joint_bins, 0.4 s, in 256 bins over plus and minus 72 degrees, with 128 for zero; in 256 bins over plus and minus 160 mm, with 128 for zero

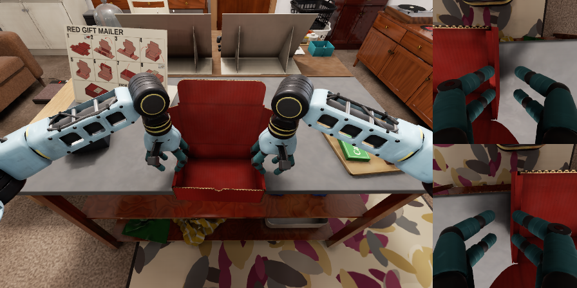R joints 73 43 -72 109 80 -99 -24, 441 -143 870, 0 0 -100, 4 100 0, 21, tips 19 -20 131, 19 17 129, -19 17 130, -19 -20 131. L joints 71 39 -71 106 78 -100 -29, 452 128 868, 1 -2 -100, 4 100 -2, 25, tips 19 20 131, 19 -21 131, -19 -21 131, -19 21 131. Torso joints 608. Base. Head 0 49. Camera 128 0 1311, 66 0 -75, 0 -100 0

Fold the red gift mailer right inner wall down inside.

130 128 130 128 130 126 129 63 128 128 128 128 131 129 128 131 129 128 128 128 130 127 130 128 130 125 129 72 128 128 128 128 128 128 128 128 128 128 128 128 128 128 128 128 128 128
